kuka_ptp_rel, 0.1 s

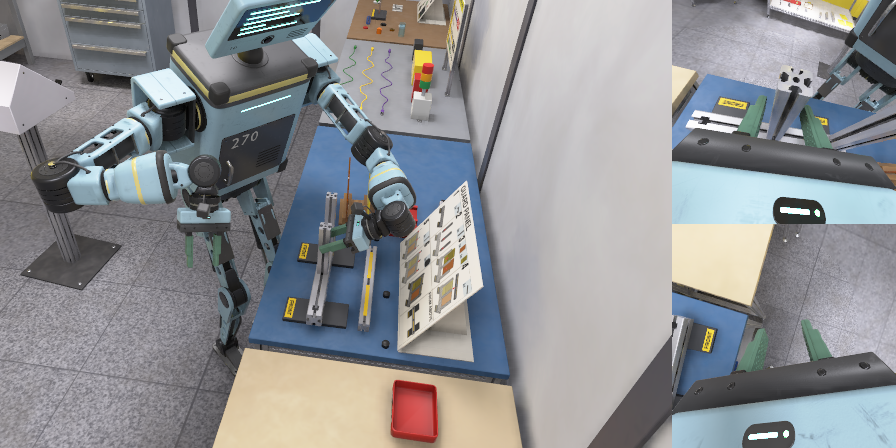R joints 95 75 -72 135 -117 102 74, 407 -386 229, 33 -34 -88, -36 -91 21, 48. L joints 88 0 -68 41 119 -99 -98, 478 -64 159, -66 -56 -50, -65 76 0, 48. Torso joints 462. Base. Camera 1202 -784 1043, -54 56 -63, 68 73 6

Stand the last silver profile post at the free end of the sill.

L: PTP_REL {A1 0.36, A2 0.05, A3 0.21, A4 -0.30, A5 0.08, A6 -0.45, A7 0.01}
